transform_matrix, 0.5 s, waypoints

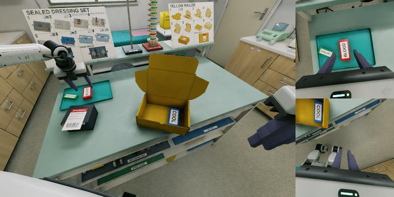R 326 -249 212, 0 0 -100, 0 -100 0, 22. L 562 503 78, 26 17 -95, 54 -84 0, 73. Base. Camera 149 17 497, 68 15 -72, 21 -98 0
right matrix: 1.000 0.001 0.003 0.326 0.001 -1.000 -0.001 -0.249 0.003 0.001 -1.000 0.212; gripper: 0.022
left matrix: 0.798 0.544 0.261 0.562 0.517 -0.839 0.169 0.503 0.311 0.000 -0.951 0.078; gripper: 0.073
base: 0.000 0.000 0.000

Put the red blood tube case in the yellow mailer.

left matrix: 0.798 0.544 0.261 0.579 0.517 -0.839 0.169 0.513 0.311 0.000 -0.951 0.021
